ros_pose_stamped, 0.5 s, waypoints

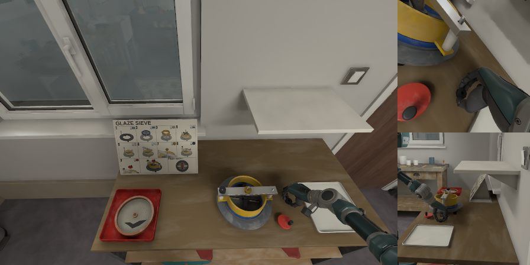R 456 -450 18, 0 -1 -100, 93 38 -1, 23, tips 16 27 124, 24 65 125, 6 65 125, -10 40 65, -21 40 58. Base. Camera 133 -10 820, 71 -3 -71, -4 -100 0
pose: {position: {x: 0.4558, y: -0.4503, z: 0.0182}, orientation: {x: 0.558, y: 0.830, z: -0.004, w: 0.001}}
gripper: {position: 0.0229}
thumb: {thumb_x: 0.0155, thumb_y: 0.0270, thumb_z: 0.1240}
index: {index_x: 0.0235, index_y: 0.0650, index_z: 0.1254}
middle: {middle_x: 0.0059, middle_y: 0.0647, middle_z: 0.1251}
ring: {ring_x: -0.0098, ring_y: 0.0404, ring_z: 0.0645}
little: {little_x: -0.0210, little_y: 0.0395, little_z: 0.0581}
base: {forward: 0.0000, left: 0.0000, turn_left: 0.000}

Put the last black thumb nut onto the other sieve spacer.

pose: {position: {x: 0.4558, y: -0.4463, z: 0.0569}, orientation: {x: 0.559, y: 0.829, z: -0.004, w: 0.002}}
gripper: {position: 0.0079}
thumb: {thumb_x: 0.0164, thumb_y: 0.0405, thumb_z: 0.1206}
index: {index_x: 0.0227, index_y: 0.0585, index_z: 0.1234}
middle: {middle_x: 0.0062, middle_y: 0.0583, middle_z: 0.1227}
ring: {ring_x: -0.0097, ring_y: 0.0402, ring_z: 0.0591}
little: {little_x: -0.0207, little_y: 0.0396, little_z: 0.0542}
base: {forward: 0.0003, left: -0.0002, turn_left: -0.001}
